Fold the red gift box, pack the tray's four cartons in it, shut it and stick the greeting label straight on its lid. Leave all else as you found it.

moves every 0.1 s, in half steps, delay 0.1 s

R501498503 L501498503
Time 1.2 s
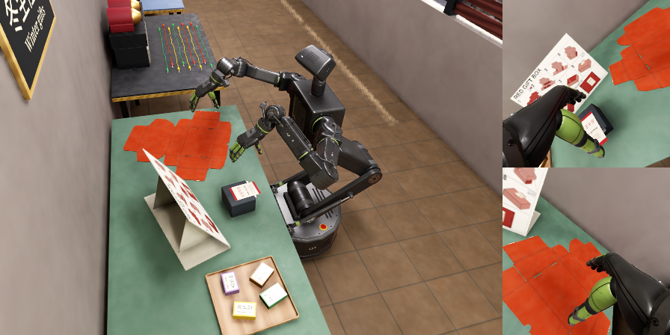C543 R457746610500600501403500477096t515488623i521606624m504606625r487607622l472604602e493732683 L505748529500600500597500524096t515512623i521394624m504394625r487393622l472396602e577737490

R501494503 L501494503
R503484504e500486500 L502484501e500486500
R503472502e500474500 L502470501e500472500
R502458501e500462500 L503458504e500462500
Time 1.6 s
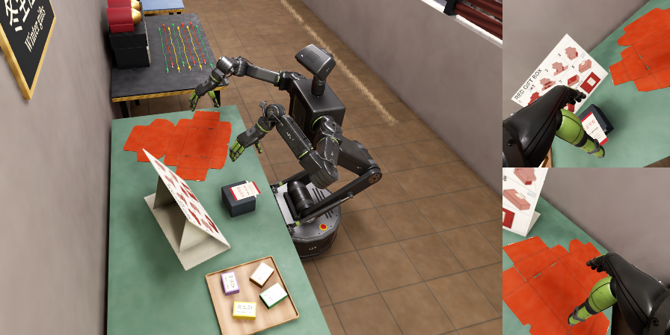C543 R457743610500600501403501477096t515488623i521606624m504606625r487607622l472604602e493729683 L505745529501600500597499524096t515512623i521394624m504394625r487393622l472396602e576734490

R501450503e501456498 L503450504e497456501
R501446503e501452498 L501446503e496454503
R503454504e501458498 L501452503e497458501
R502460501e500462500 L501460503e500462500
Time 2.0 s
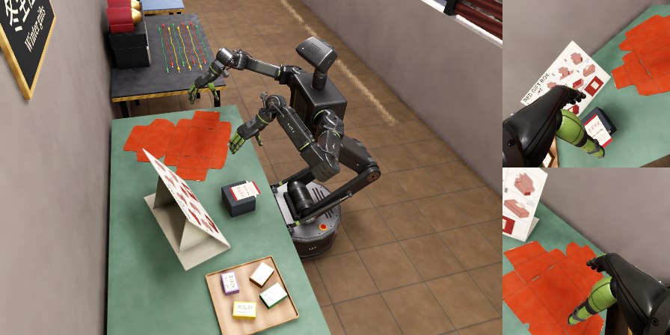C543 R457733610500600501403501477096t515488623i521606624m504606625r487607622l472604602e493719683 L505734529500600500597500524096t515512623i521394624m504394625r487393622l472396602e576724490

R501462503e500462500 L503460504e500462500
R501462503e500464500 L503460502e500464500
R503462504e500466500 L501462503e500466500
R503464504e500468500 L501464503e498466499
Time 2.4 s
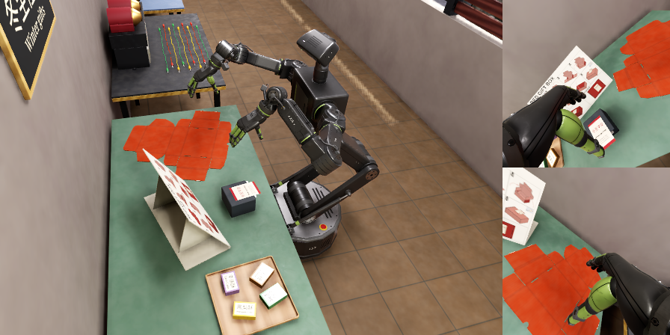C543 R457726610500600501403501477096t515488623i521606624m504606625r487607622l472604602e493713683 L505727529501600500597500524096t515512623i521394624m504394625r487393622l472396602e576718490

R502462501e500464500 L503462504e498464499
R501460503e500460500 L503460504e500462500
R501462503e500464500 L502462501e500462500
R503462504e500464500 L502460501e500462500
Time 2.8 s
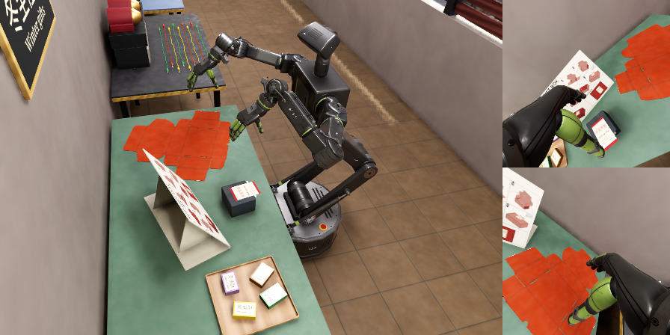C543 R457718610500600501403501477096t515488623i521606624m504606625r487607622l472604602e493705683 L505720529501600500597499524096t515512623i521394624m504394625r487393622l472396602e576711490

R503462502e500464500 L501460503e500462500
R501462503e500464500 L503462504e500464500
R501466503e499468502 L503468504e501466498
R503480504e498478503 L503480504e504476497
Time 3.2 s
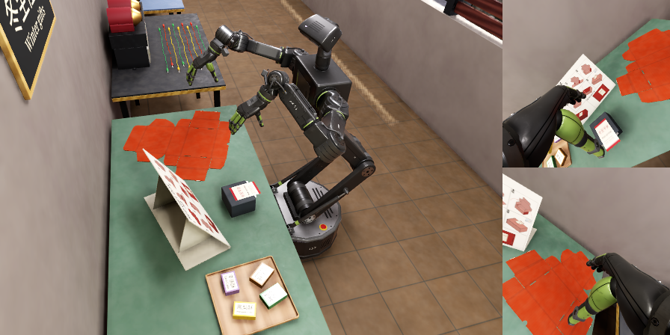C543 R457710610500600501403500477096t515488623i521606624m504606625r487607622l472604602e493697683 L505712529501600500597500524096t515512623i521394624m504394625r487393622l472396602e576702490

hold
L502498501
hold
hold
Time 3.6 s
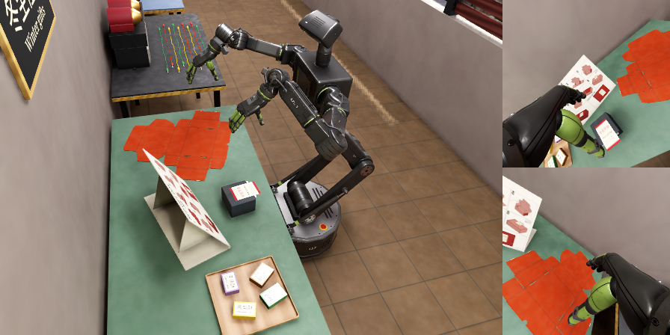C543 R457709610500600501403501477096t515488623i521606624m504606625r487607622l472604602e493695683 L505711529501600500597499524096t515512623i521394624m504394625r487393622l472396602e577699490

hold
R502496501
R503498499497500498500
R506502494493500496500
R509504489490502494500
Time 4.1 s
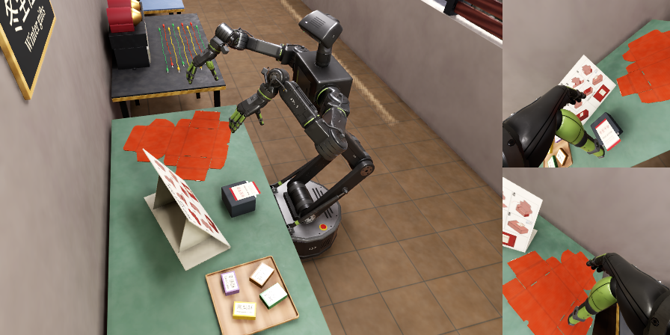C543 R457709609502600498403501477096t515488623i521606624m504606625r487607622l472604602e493695683 L505711529501600500597499524096t515512623i521394624m504394625r487393622l472396602e577699490

R513506482483502493500e500504504
R515508477477504487500e501502507
R518508471473506483500e499510506
R524508465468506480500e497518505
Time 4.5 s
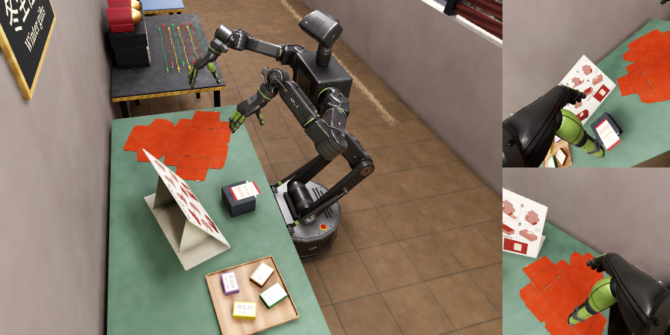C543 R460711603511598483402507479096t515488623i521606624m504606625r487607622l472604602e493696684 L505710529501600500597500524096t515512623i521394624m504394625r487393622l472396602e577699490

R530506459464508475500e498518508
R533504457460510468500e500514509
R537498454457512462500e500516509
R542492455454514456500e498522508
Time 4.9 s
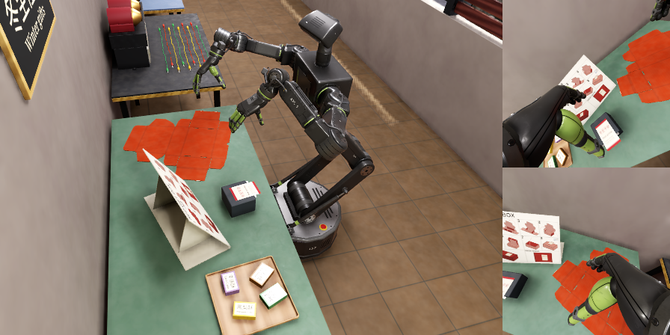C543 R468712592529585456404524482096t515488623i521606624m504606625r487607622l472604602e492700686 L505711529501600500597499524096t515512623i521394624m504394625r487393622l472396602e577700490

R544486454452518450500e499524511
R543480456452520443500e499528511
R543472460451522433500e500526512
R540460465451524424500e501524514
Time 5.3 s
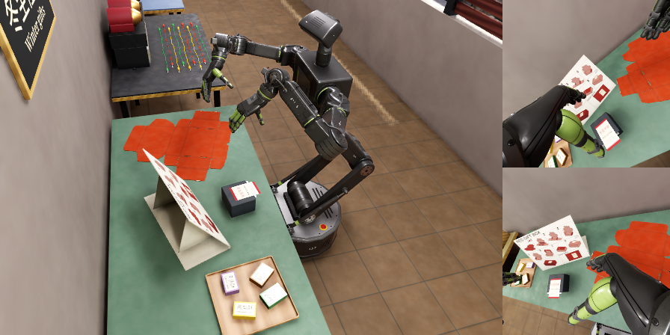C543 R478707581549546426419556481096t515488623i521606624m504606625r487607622l472604602e492705688 L505711529500600500597500524096t515512623i521394624m504394625r487393622l472396602e577699490

R534454473453524416500e501532514
R526444478453524409500e502530513
R515446486455524401500e503532515
R500442496459524394500e503528515
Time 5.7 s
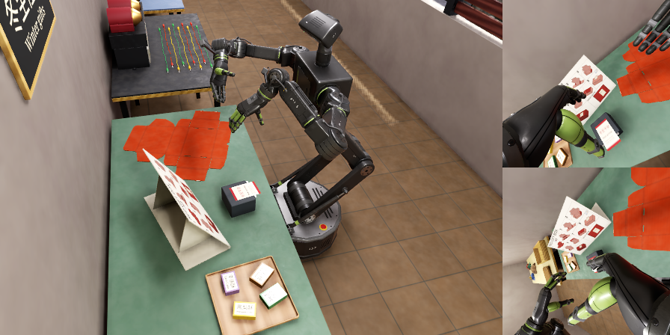C543 R484694574543485411465588468096t515488623i521606624m504606625r487607622l472604602e493711692 L505711529501600500597499524096t515512623i521394624m504394625r487393622l472396602e577699490

R488440505461522386500e505528516
R474450513462518380500e506536515
R463452521462516375500e507536516
R450470527464512369500e507532516
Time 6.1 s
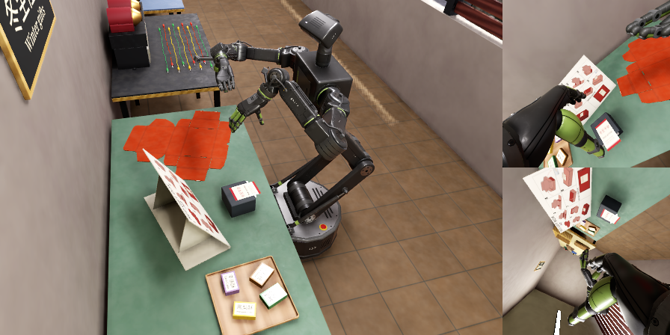C543 R477681576495443418535576445096t515488623i521606624m504606625r487607622l472604602e494717695 L505710529500600500597500524096t515512623i521394624m504394625r487393622l472396602e577699490

R439482535463508366500e510536519
R430498539463506366500e511538518
R428512542460506363500e511532518
R426532546459504362500
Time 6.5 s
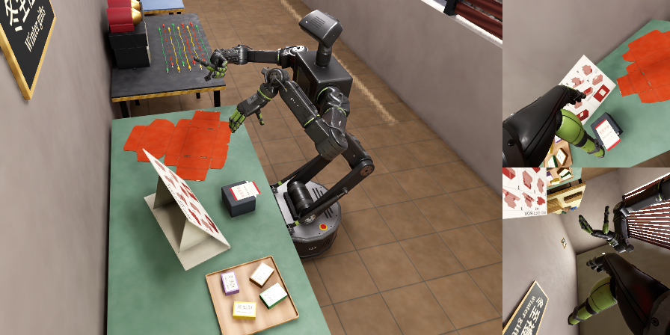C543 R462680582442455432573509432096t515488623i521606624m504606625r487607622l472604602e495722698 L505710529501600500597500524096t515512623i521394624m504394625r487393622l472396602e577699490

R428550547456504363500
R431564549455506364500
R440580549451508367500e515530518
R449592549449512370500e516526520
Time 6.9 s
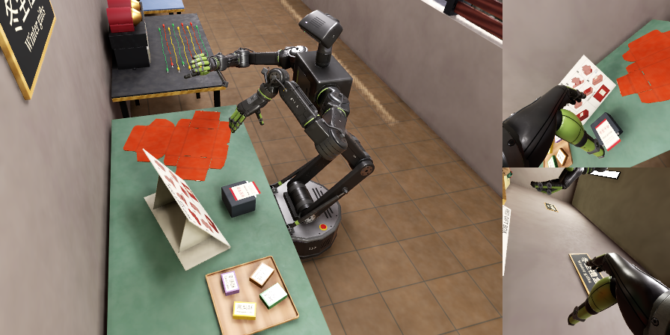C543 R446693592421512440534427441096t515488623i521606624m504606625r487607622l472604602e498729702 L505710529501600500597500524096t515512623i521394624m504394625r487393622l472396602e577699490

R456604553450520373500e517528519
R466612561456526379500e519526520
R475612569467534396500e519524520
R480604576483540417500e518518521
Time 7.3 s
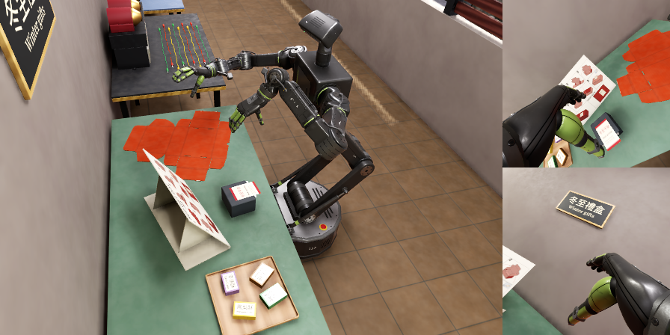C543 R437717604445557438449419471096t515488623i521606624m504606625r487607622l472604602e502735707 L505710529501600500597500524096t515512623i521394624m504394625r487393622l472396602e577699490

R488594583500540436500e515514518
R497580588514536451500e515510518
R504576590524532458500e513508517
R513566587525528464500e513506517
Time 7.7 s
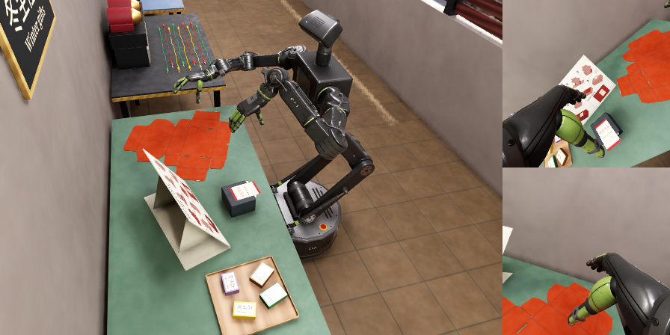C543 R435740624463582456411455491096t515488623i521606624m504606625r487607622l472604602e507739713 L505710529501600500597500524096t515512623i521394624m504394625r487393622l472396602e577699490

R520560582526522466500e513508514
R526552579527518469500e513506514
R532548573525516468500e511506513
R535540568521514471500e510504510
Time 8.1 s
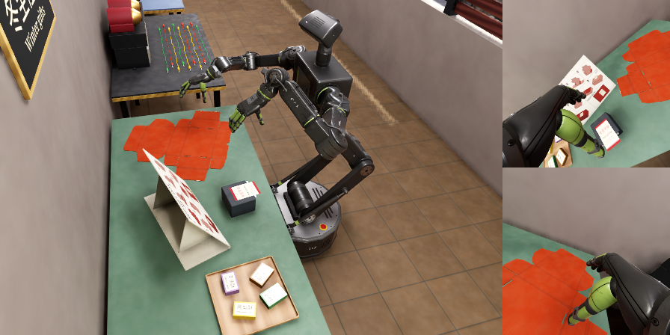C543 R441753642479595477402478499096t515488623i521606624m504606625r487607622l472604602e510740716 L505710529501600500597499524096t515512623i521394624m504394625r487393622l472396602e577699490

R536532559520512472500e508504509
R537526553518508476500e508502509
R536522546517506478500e507502508
R530518540515506481500e504502505
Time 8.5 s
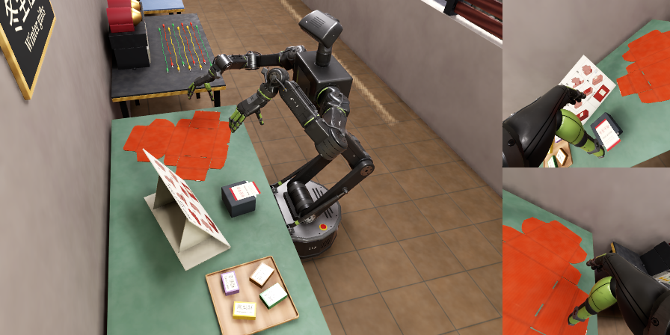C543 R448760654496600491400496504096t515488623i521606624m504606625r487607622l472604602e512741719 L505711529501600500597499524096t515512623i521394624m504394625r487393622l472396602e577699490

R527512534512506484500e503502502
R522508526508504486500e503502502
R519506520506502490500
R512504511506500494500
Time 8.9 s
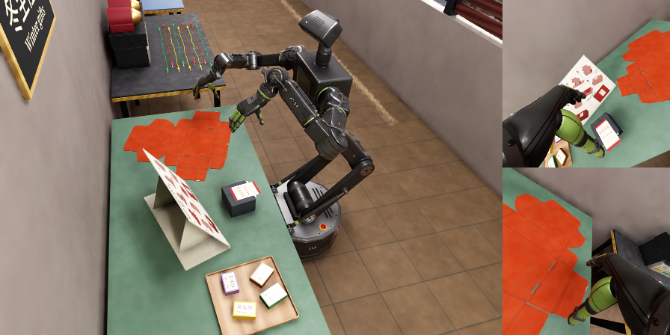C543 R453763660506600498400506508096t515488623i521606624m504606625r487607622l472604602e513741720 L505710529501600500597500524096t515512623i521394624m504394625r487393622l472396602e577699490

R506500506504500497500
R503498502
hold
hold
hold
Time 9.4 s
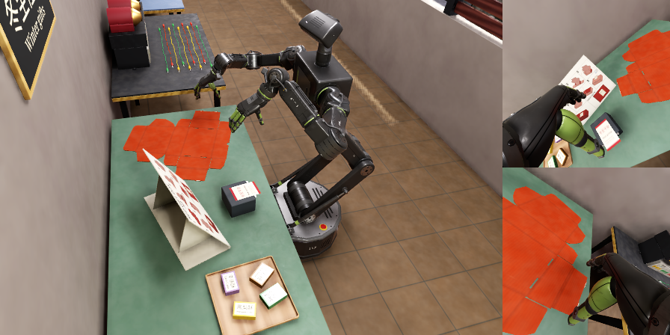C543 R454763661507600500401507508096t515488623i521606624m504606625r487607622l472604602e513741720 L505710529501600500597499524096t515512623i521394624m504394625r487393622l472396602e577699490

hold
R502496501
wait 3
R480532514510506503500 L472528514500504500500
R458566529519512506500 L440558526500508500500
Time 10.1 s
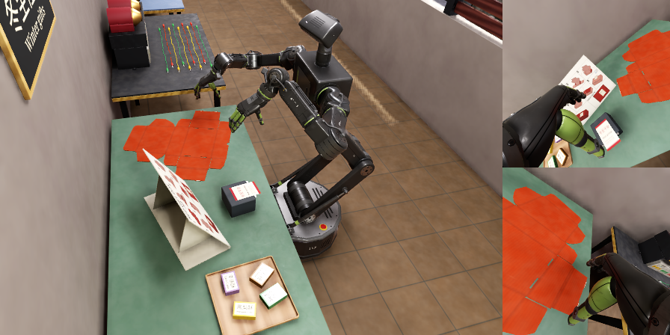C543 R452765662506600502401506510096t515488623i521606624m504606625r487607622l472604602e513742720 L503712530500600500597500523096t515512623i521394624m504394625r487393622l472396602e575700490

R447584537516510504500 L425574531499510497500
R449586538504502500500 L426572529499510497500
R464594530490494497500 L429570531501508498500
R482592520481488496500 L432568531500508500500
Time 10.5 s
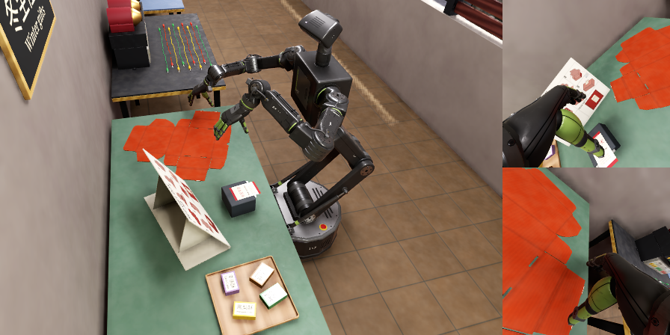C543 R442782668506600508401505513096t515488623i521606624m504606625r487607622l472604602e514745718 L488727535503600500598497517096t515512623i521394624m504394625r487393622l472396602e567704493

R496558511485490498500 L432570531500510500500
L430570530500510500500e448522528
R501498498 L429570529500510500500
R501498498 L427570528500508500500
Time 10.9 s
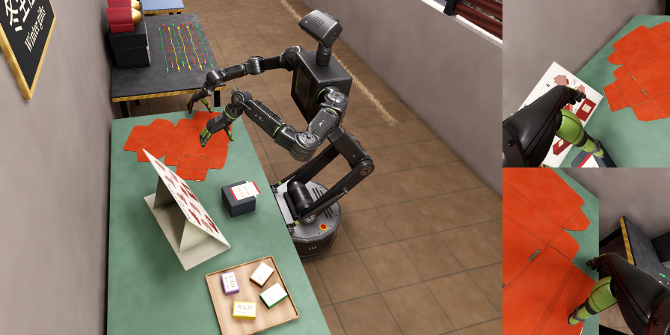C543 R441792670507600500401507507096t515488623i521606624m504606625r487607622l472604602e518749721 L471744543504600499599496509096t515512623i521394624m504394625r487393622l472396602e553710500

L429572529500508500500
L429568529502510501500
L429568529502510501500
L429568529500508500500
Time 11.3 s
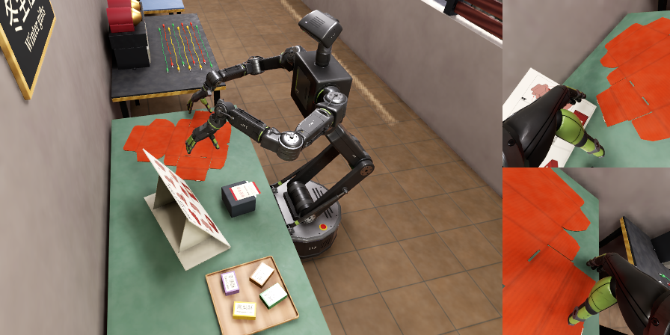C543 R441792670507600500401507507096t515488623i521606624m504606625r487607622l472604602e519749721 L457758548505600500600495503096t515512623i521394624m504394625r487393622l472396602e544716506

L429570529500508500500
L427570528500510500500
L430570527499510502500e449526574
L435572525499508502500e456524578
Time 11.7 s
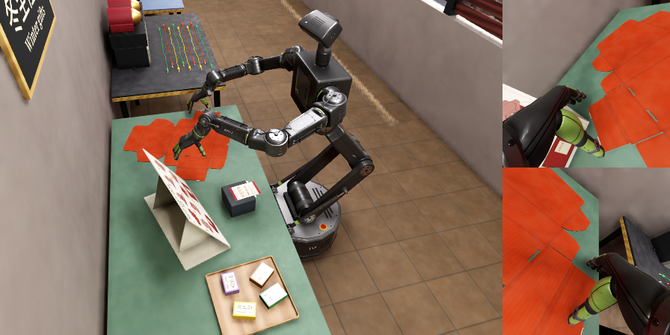C543 R441792670507600500401507507096t515488623i521606624m504606625r487607622l472604602e519749721 L440776555507600499600493495096t515512623i521394624m504394625r487393622l472396602e530724523

L453582517499506502500
L474588510
L490556501
L499516497
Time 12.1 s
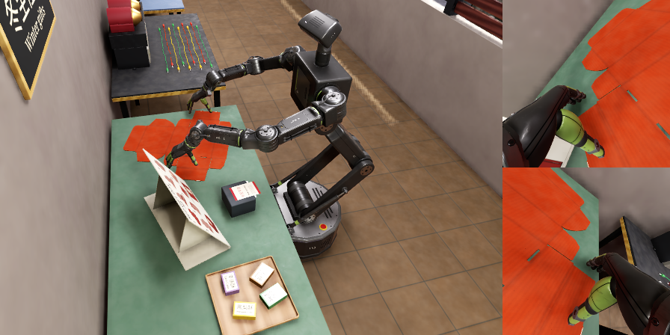C543 R441792670507600500401507507096t515488623i521606624m504606625r487607622l472604602e519749721 L433792558508600499599492492096t515512623i521394624m504394625r487393622l472396602e526730534

hold
hold
hold
hold
hold
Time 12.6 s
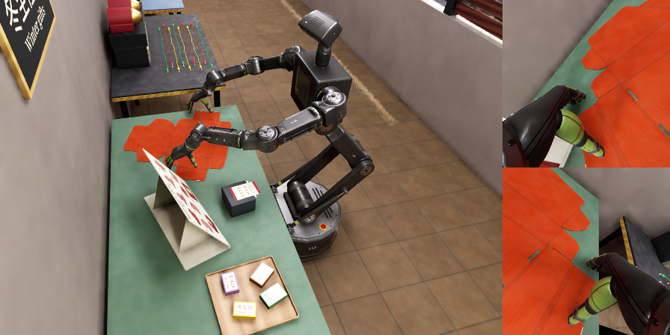C543 R441792670507600500401507507096t515488623i521606624m504606625r487607622l472604602e519749721 L432792558507600499599493493096t515512623i521394624m504394625r487393622l472396602e525731535

R502498497 L504494497
hold
hold
hold
R503508495 L505512498
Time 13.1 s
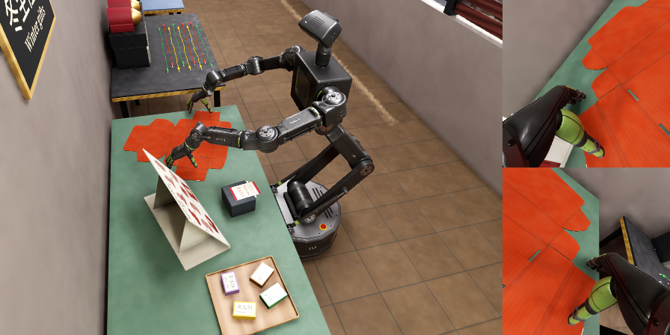C543 R441792670507600500401507507096t515488623i521606624m504606625r487607622l472604602e519749721 L433792558507600499599493493096t515512623i521394624m504394625r487393622l472396602e526731534

R504520489 L507526495
R506526485 L508532493503500499500
R505522487 L508528493
R508520491 L506518497
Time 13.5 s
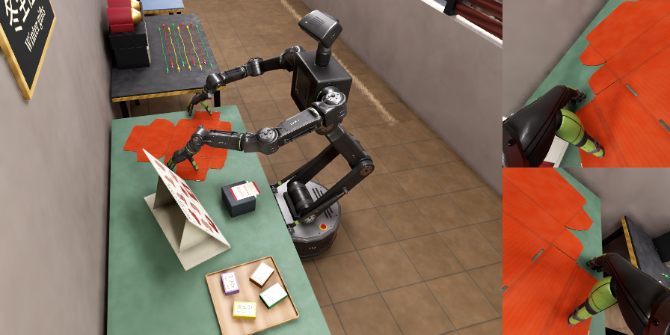C543 R441796668505600500400505508096t515488623i521606624m502606624r487607622l472604602e519751719 L434797557507600500599493493096t515512623i521394624m504394625r487393622l472396602e526734535

hold
Rm503500501
Rm504500502
Rm504500502 L504506497
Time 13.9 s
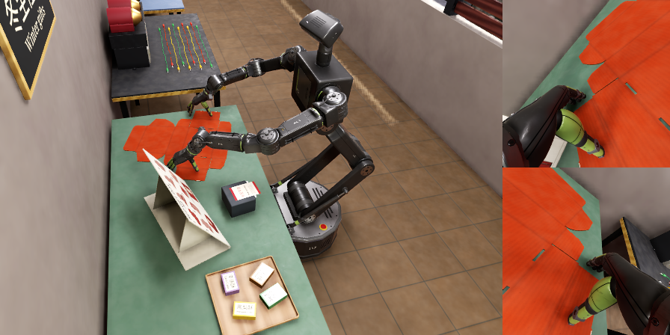C543 R441796668504600500400504508096t515488623i521606624m502606624r487607622l472604602e519751719 L434798557506600500600494492096t515512623i521394624m504394625r487393622l472396602e526734535

R515508494m505500502 L513504498
R524502495 L524504498m500500501
R532500495498496492500 L547504499499498497500
R541500500498492495500 L566504501499494497500m500505501
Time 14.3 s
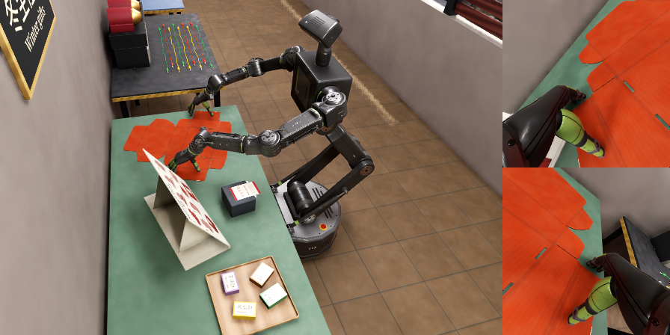C543 R444795667505600500400505508096t515488623i521606624m506611625r487607622l472604602e520751721 L438798557505600500600495493096t515512623i521394624m504389625r487393622l472396602e530735529

R545502505500490496500m501494502 L580504501500492496500e539498439
R543502506500490496500m500493502e518486526 L581504502500490496500m500507502
R541502505500490496500 L579504503500490496500m500507502
R541502505500490496500m499493501 L576506504502492497500
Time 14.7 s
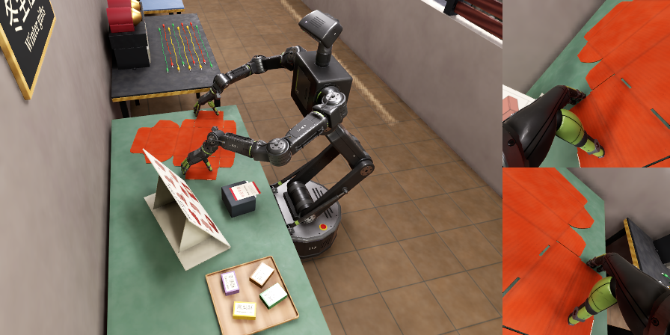C543 R452795668505600500400505500096t515488623i521606624m507608626r487607622l472604602e524748726 L453797557505600500600495500096t515512623i521394624m504392625r487393622l472396602e538735516

R541504505499492497500 L576506504502492497500m500506501
R542504503499492497500m498494500 L578506505501490494500
R544504504500492496500 L578506505501490494500
R542502503500490496500 L578508505501492494500m500506501
